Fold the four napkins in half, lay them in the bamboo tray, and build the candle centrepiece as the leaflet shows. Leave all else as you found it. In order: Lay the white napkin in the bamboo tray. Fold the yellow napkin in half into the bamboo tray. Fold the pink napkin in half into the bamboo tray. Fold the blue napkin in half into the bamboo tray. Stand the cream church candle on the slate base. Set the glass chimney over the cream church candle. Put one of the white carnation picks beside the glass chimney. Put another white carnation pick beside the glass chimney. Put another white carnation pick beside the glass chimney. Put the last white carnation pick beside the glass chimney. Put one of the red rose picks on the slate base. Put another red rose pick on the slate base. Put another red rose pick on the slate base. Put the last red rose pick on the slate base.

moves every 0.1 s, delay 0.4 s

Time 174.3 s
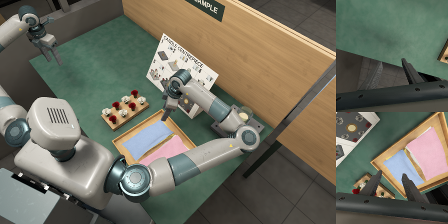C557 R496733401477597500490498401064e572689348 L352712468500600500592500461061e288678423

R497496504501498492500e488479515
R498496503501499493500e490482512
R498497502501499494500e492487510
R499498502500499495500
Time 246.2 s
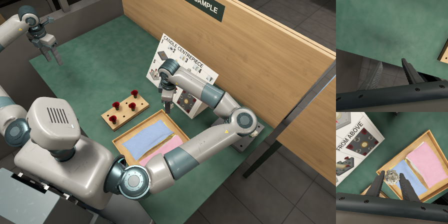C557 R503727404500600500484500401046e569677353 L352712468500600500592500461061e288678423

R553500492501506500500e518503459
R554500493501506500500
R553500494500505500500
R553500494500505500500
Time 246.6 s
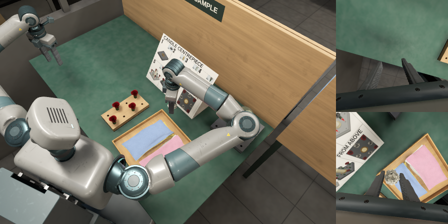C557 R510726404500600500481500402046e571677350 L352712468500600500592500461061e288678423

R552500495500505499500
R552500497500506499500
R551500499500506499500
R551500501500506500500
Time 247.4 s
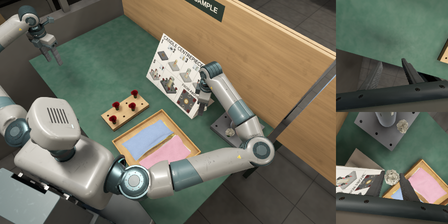C557 R548726401499600500467500405046e580681326 L352712468500600500592500461061e288677423

R551506514501506499500
R546510516501505499500
R540515516501504499500
R532527515
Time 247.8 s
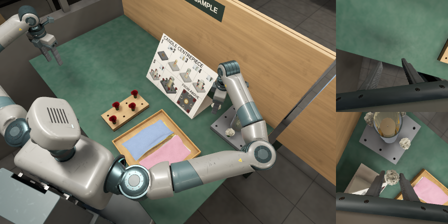C557 R566727404499600500461499408046e580682324 L353712468500600500592500461061e288677423

R524539512
R514543507
R506540503
R501531500
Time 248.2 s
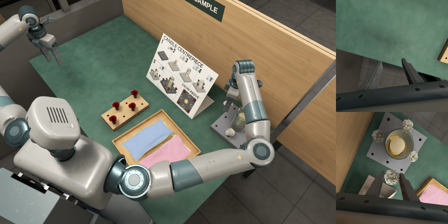C557 R580731410499600500456500410046e579683327 L353712468500600500592500461061e288677423

R499523500
R499514500
hold
hold
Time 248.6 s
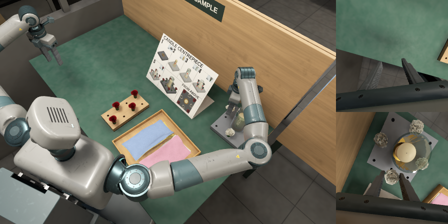C557 R584745412500600500456500410046e580689328 L353712468500600500592500461061e288677423

hold
hold
R500500499
hold
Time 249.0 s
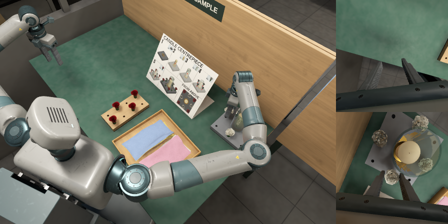C557 R584748412500600500456500410046e580690327 L353712468500600500592500461061e288677423

R500501499
R500503499
R499504499
R499505499
R499506499
R500507499
R500508499
R500508500
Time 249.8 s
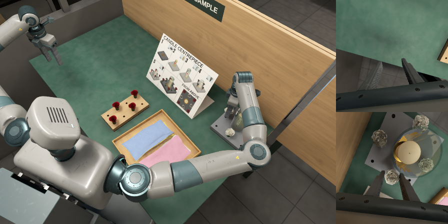C557 R584749412500600500456500410046e580691327 L353712468500600500592500461061e288677423

R500509499
R500500499
hold
hold
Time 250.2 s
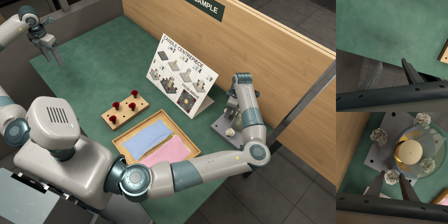C557 R584751412500600501456501410046e580692327 L352712468500600500592500461061e288677423

hold
hold
hold
hold
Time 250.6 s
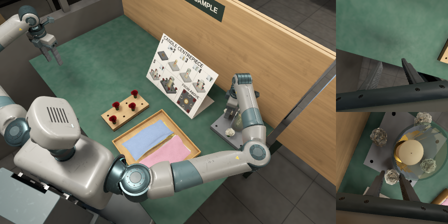C557 R584752412500600501456501410046e580692327 L353712468500600500592500461061e288677423

R500499499
R500499499499500500500
R500498499
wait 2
R498500500
hold
R498501500
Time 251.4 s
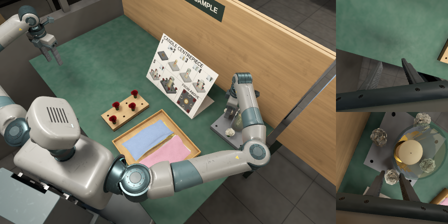C557 R584751412500600500456500410046e579692328 L353712468500600500592500461061e288677423

hold
R500502499
R500502499
R500503499
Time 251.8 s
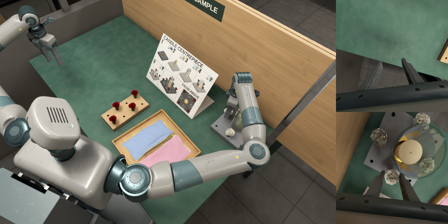C557 R584751412500600500456500410046e579691328 L353712468500600500592500461061e288677423

R500504499
R500504499
R499505499
R499504499
R499504499
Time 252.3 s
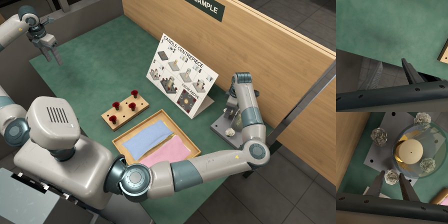C557 R584751412500600500456500410046e579692328 L353712468500600500592500461061e288677423

R500505499
R500506499
R500506499
R499506499
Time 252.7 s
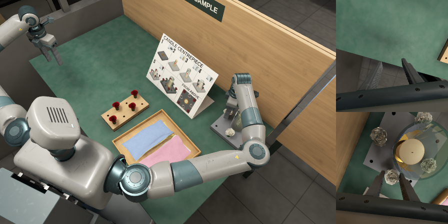C557 R584753412500600500456500410046e579692328 L353712468500600500592500461061e288677423

R499506499
R499506499
R500506499
R500505499
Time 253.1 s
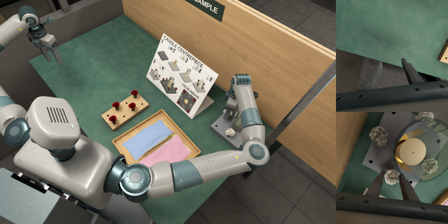C557 R584754412500600500456500410046e579693328 L353712468500600500592500461061e288677423

R500500499
hold
hold
hold
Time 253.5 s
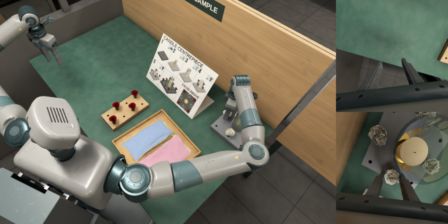C557 R583756412500600500456500410046e579694328 L353712468500600500592500461061e288677423

hold
hold
R500500499500500500514
hold
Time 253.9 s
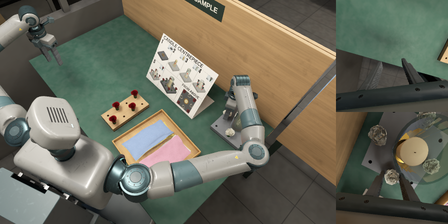C557 R584756412500600500456500410046e579694328 L353712468500600500592500461061e288677423

hold
hold
hold
hold
hold
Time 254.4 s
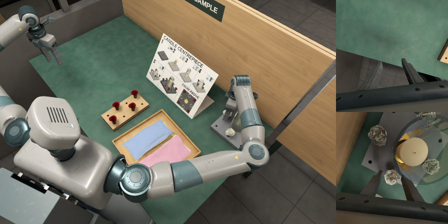C557 R584756412500600500456500410060e579694328 L353712468500600500592500461061e288677423

R499501499
hold
hold
R499500500
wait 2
R500493499
R500484499
R500473499
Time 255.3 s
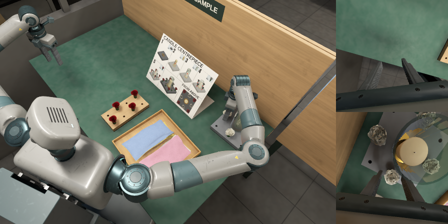C557 R583756412500600500456500410060e579694328 L353712468500600500592500461061e288677423

R499465499
R499458499
R499455499
R496457498500499500500
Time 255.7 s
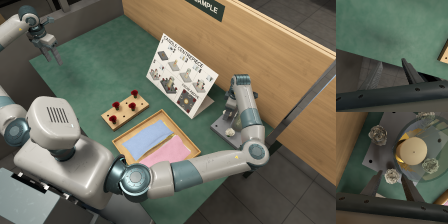C557 R583753412500600500456500410060e579692328 L353712468500600500592500461061e288677423

R491462496500498500500
R476468490500496500500
R461473486500495500500
R451482484500494500500
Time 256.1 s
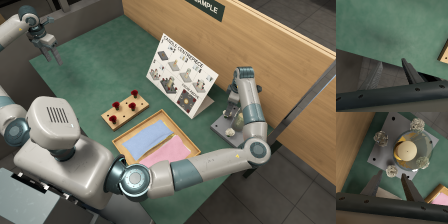C557 R583741412500600500456500410060e579688329 L353712468500600500592500461061e288677423

R448489486500494501500
R447497488500494501500e500496499
R446500490500494501500
R445502492500493501500
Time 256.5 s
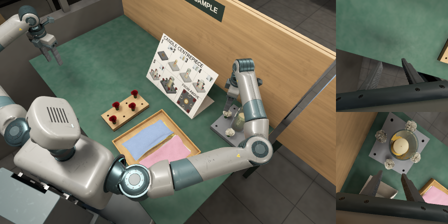C557 R575728409500600500460500408060e579683327 L353712468500600500592500461061e288677423

R443503494499493501500
R443503497499493501500
R442504499499493501500
R443503501500494501500
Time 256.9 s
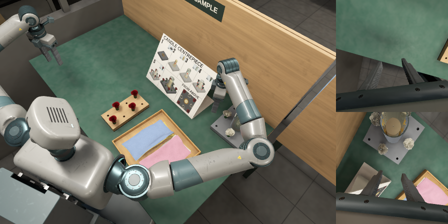C557 R559726406500600501466501406060e579682327 L353712468500600500592500461061e288677423

R444504503500494501500
R446503506500493501500e488494532
R448504509500493500500e486495535
R451503512500493500500
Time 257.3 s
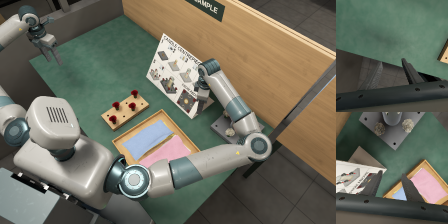C557 R540726405500600500474500403060e578682333 L353712468500600500592500461061e288677423

R453504515500494500500
R455504519500495501500
R456504522500496501500
R456504526500496501500
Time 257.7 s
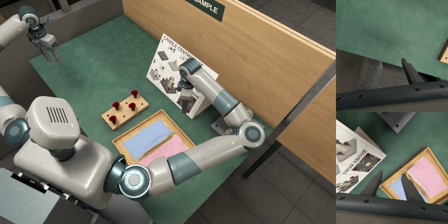C557 R520728407500600500482500402060e572680347 L352712468500600500592500461061e288677423

R456504528501496500500
R456505530501496500500
R457505531501496500500e467496540
R457506532
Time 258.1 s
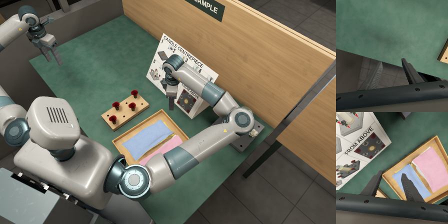C557 R506729413500600500488500401060e567680357 L352712468500600500592500461061e288677423

R457506532500497500500
R456507531500496500500
R456508530501496501500
R454509529
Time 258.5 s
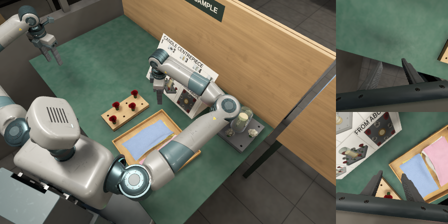C557 R489730425500600500493500400060e553679375 L352712468500600500592500461061e288677423

R452511528
R451514527501501500500
R454518525501502500500
R466521517501502500500
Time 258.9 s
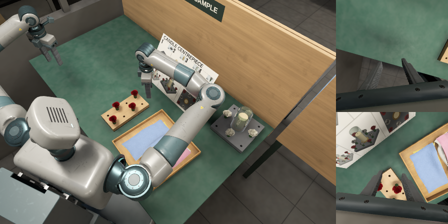C557 R474732436500600499497499400060e540680388 L352712468500600500592500461061e288677423

R480522509501502500500
R492522503
R498520500
R500514500
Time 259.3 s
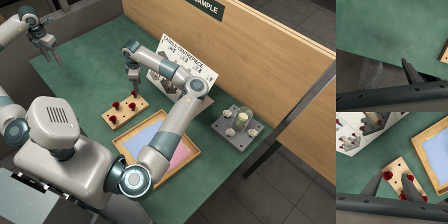C557 R458737445500600499496499400060e525682397 L352712468500600500592500461061e288677423

hold
hold
hold
hold
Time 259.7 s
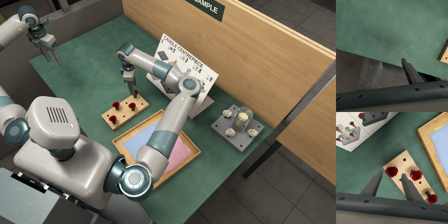C557 R454744447500600500495500400060e523686398 L352712468500600500592500461061e288677423

hold
hold
R501500498
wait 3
R501503498
R501508498
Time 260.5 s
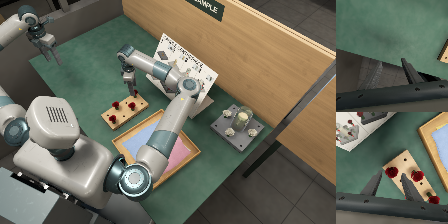C557 R454746447500600500495500400060e524687398 L352712468500600500592500461061e288677423

R501514498
R500518498
R500520498
R500520499
R500517499
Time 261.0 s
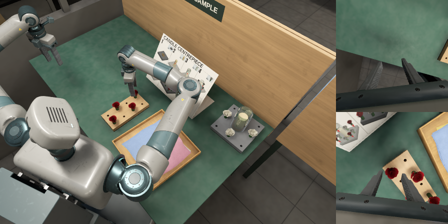C557 R455746446500600500495500400060e524687398 L352712468500600500592500461061e288677423

R501513499
R501508499
hold
hold
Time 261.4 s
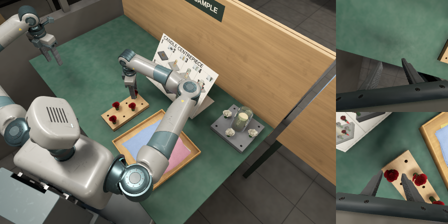C557 R455753446500600500495500400060e524691398 L352712468500600500592500461061e288677423

hold
R500501499500500500497
hold
R500500499500500500497
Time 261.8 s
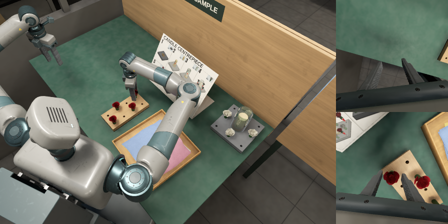C557 R455756446500600500495500400060e524693398 L352712468500600500592500461061e288677423

hold
R500500498500500500497
hold
R501501498500500500497
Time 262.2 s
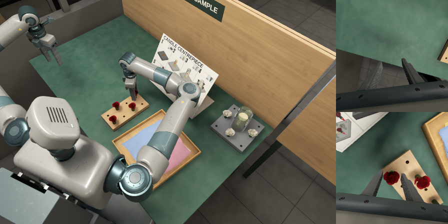C557 R455756446500600500494500400054e524693398 L352712468500600500592500461061e288677423

R501501499
R501500499500500500497
hold
R500500499500500500497
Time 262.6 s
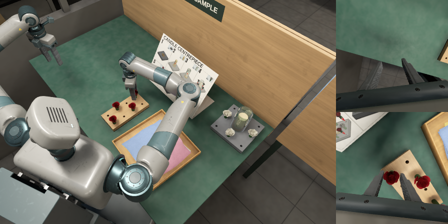C557 R454756446500600500494500400048e524693398 L352712468500600500592500461061e288677423

hold
hold
hold
hold
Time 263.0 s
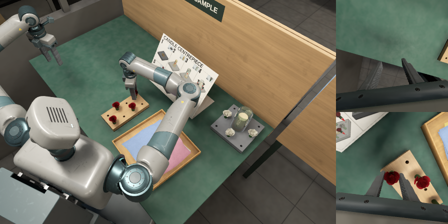C557 R455756446500600500495500400044e524693398 L352712468500600500592500461061e288677423

hold
R501495499
R501489499
R501479499
R500472499
R500463499
R501457498
R508457494500499500500
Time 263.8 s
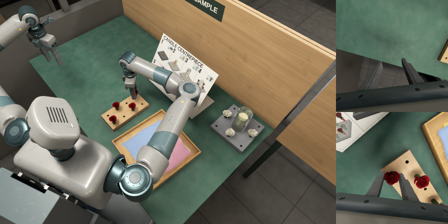C557 R455754446500600500494500400044e524691398 L352712468500600500592500461061e288677423

R516461489500498501500
R528469481500497500500
R536476475501497500500
R540483472500497500500
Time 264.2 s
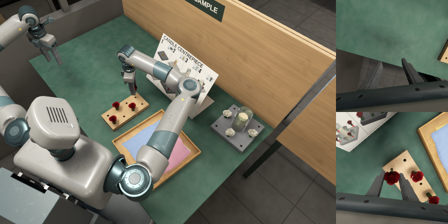C557 R455743446500600500494500400044e524685398 L352712468500600500592500461061e288677423

R540490471500497500500
R539494471e537493471
R538496470500497500500e537485467
R539496469e536484465
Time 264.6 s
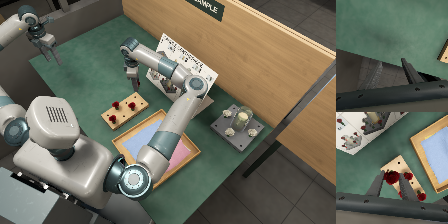C557 R464731440500600501498501400044e535678391 L352712468500600500592500461061e288677423

R539497468499497500500e535492465
R539498468e533498465
R539498468499497500500
R539498467
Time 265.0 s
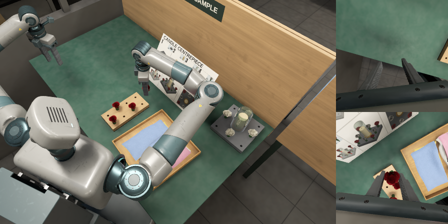C557 R477728431500600501501501400044e547675380 L352712468500600500592500461061e288677423

R539498467500497500500
R540499467500497500500
R540500468499497500500
R540499469499497500500
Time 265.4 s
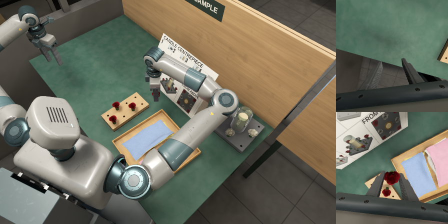C557 R489728422500600501504501400044e556674371 L352712468500600500592500461061e288677423

R540499470
R541499470500498500500e521503455
R541499471500497499500e520503454
R541498472500497499500e517502455
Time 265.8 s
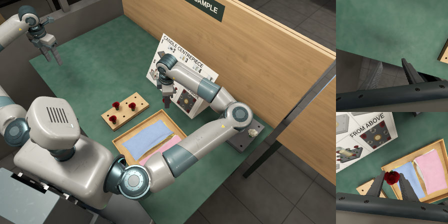C557 R504727410499600501507501400044e569677353 L352712468500600500592500461061e288677423

R541498473500497499500e515503455
R542498474499497500500
R541499476499497500500
R530499483
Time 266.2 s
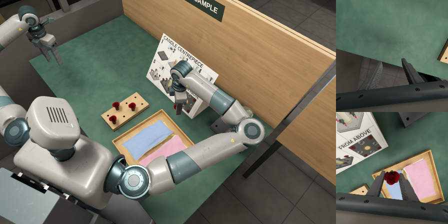C557 R516726401499600501510501400044e574678341 L352712468500600500592500461061e288677423

hold
hold
hold
hold
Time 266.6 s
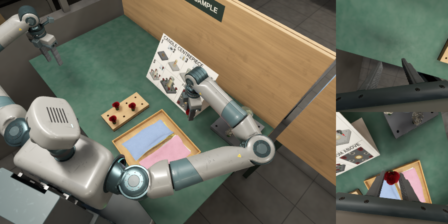C557 R530726393499600500514500401044e579679326 L352712468500600500592500461061e288677423

R500501499
hold
hold
R499501499
